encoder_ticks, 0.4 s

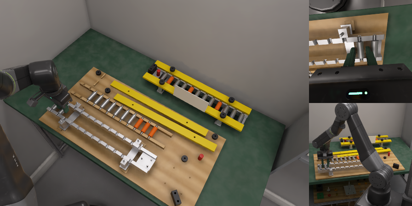R joints 3 43 90 0 47 45, 543 -89 69, 0 0 -100, 74 67 0, 26. Torso joints 445. Base. Camera -32 -258 905, 51 -21 -84, -28 -96 6
2080,2535,3073,2049,2582,2561,26,445,0,0,2048

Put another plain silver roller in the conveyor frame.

2137,2524,2988,2049,2678,2504,26,445,0,0,2048
